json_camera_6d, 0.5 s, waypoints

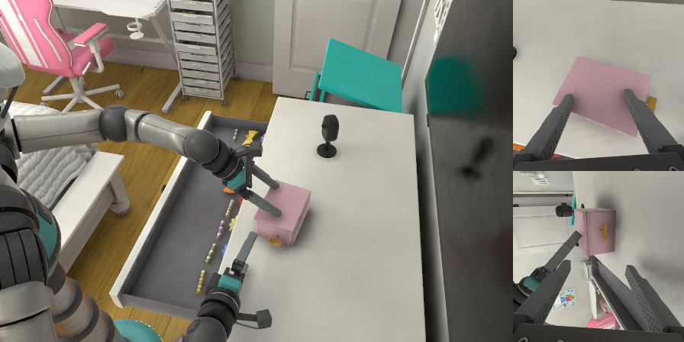R -19 175 851, 28 -45 84, -22 83 52, 80. L 43 64 938, 68 50 54, 3 72 -69, 73. Camera 891, -1 -69 -72
{"right": {"position": [-0.019, 0.175, 0.851], "rotation": [0.932, 0.335, -0.134, -0.222, 0.826, 0.518], "gripper": 0.080}, "left": {"position": [0.043, 0.064, 0.938], "rotation": [0.734, -0.485, -0.475, 0.026, 0.719, -0.694], "gripper": 0.073}}

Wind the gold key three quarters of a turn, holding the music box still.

{"right": {"position": [-0.017, 0.176, 0.852], "rotation": [0.933, 0.334, -0.133, -0.224, 0.829, 0.512], "gripper": 0.080}, "left": {"position": [0.104, 0.076, 0.942], "rotation": [0.615, -0.503, -0.607, -0.101, 0.714, -0.693], "gripper": 0.074}}
